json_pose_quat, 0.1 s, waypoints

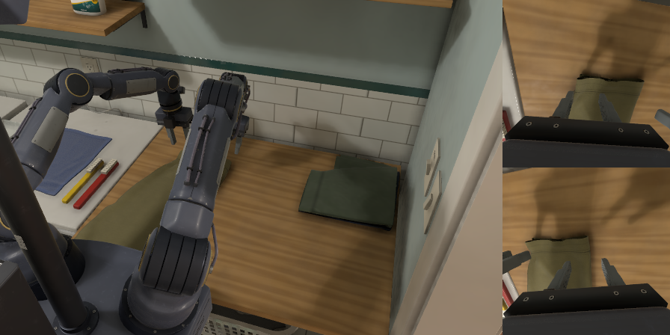R 643 -80 112, 0 12 -99, 0 -99 -12, 57. L 660 90 86, 0 -12 -99, -1 -99 12, 48. Base. Camera -366 -489 927, 73 24 -64, 30 -95 -1
{"right": {"position": [0.643, -0.080, 0.112], "rotation": [0.061, -0.998, 0.000, 0.000], "gripper": 0.057}, "left": {"position": [0.660, 0.090, 0.086], "rotation": [0.061, 0.998, -0.003, 0.000], "gripper": 0.048}, "base": [0.000, 0.000, 0.000]}

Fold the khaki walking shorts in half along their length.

{"right": {"position": [0.653, -0.075, 0.096], "rotation": [0.052, -0.998, -0.018, 0.000]}, "left": {"position": [0.661, 0.089, 0.080], "rotation": [0.061, 0.998, -0.004, 0.000]}}
